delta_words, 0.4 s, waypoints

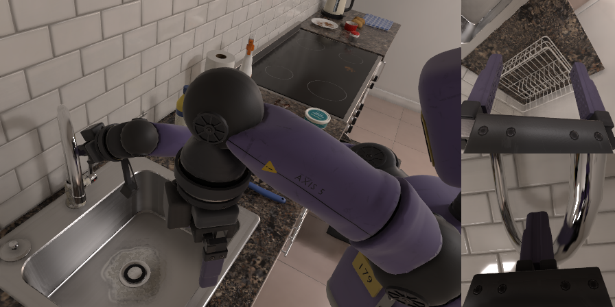R -227 491 565, -73 57 37, -45 0 -89, 0. L 19 328 243, 0 100 0, 29 0 -96, 68. Camera 1703, 10 62 78, 99 -16 0

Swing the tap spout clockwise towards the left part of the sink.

R right 44 up 27 away 2 tipaway 0 open 1 L right 0 tipaway 0
